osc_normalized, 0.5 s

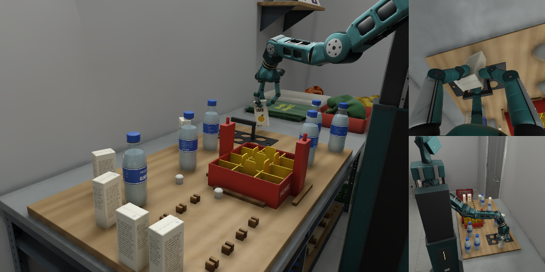R -238 -500 149, 0 0 -100, 80 60 0, 25, tips 0 -24 151, 11 6 147, -22 13 152. Base. Camera 1001 -157 434, -85 -42 -32, -45 89 3

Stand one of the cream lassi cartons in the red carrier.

[0.388, 0.483, 0.265, -0.037, 0.000, -0.126, 0.87, -0.006, 0.003, -0.007, 0.000, 0.000, 0.000, -0.006, -0.013, -0.006, 0.000, 0.000, 0.000]
